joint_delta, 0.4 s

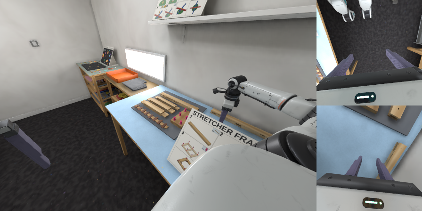R joints 107 114 -106 85 -103 85 -39, 205 -724 888, 0 -13 -99, 20 -97 13, 55. L joints 111 31 -88 99 -70 100 -110, 426 113 1088, 0 0 -100, 0 100 0, 128. Torso joints 366. Base. Head -45 35. Camera 132 -62 1352, 58 -58 -57, -71 -71 0

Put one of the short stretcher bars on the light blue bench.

R496450484609527520568500 L500500500501500500500500 B500500500 E500500
